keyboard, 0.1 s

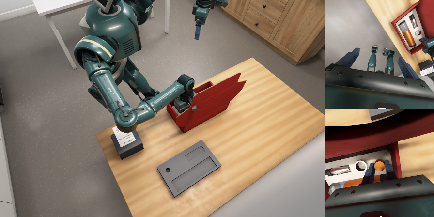R 116 857 529, 11 98 -18, -86 0 -52, 29. L 175 585 845, 0 100 0, -33 0 -94, 110. Base. Camera 1730, -1 83 55, 100 1 0

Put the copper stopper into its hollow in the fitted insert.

R> f2 x10
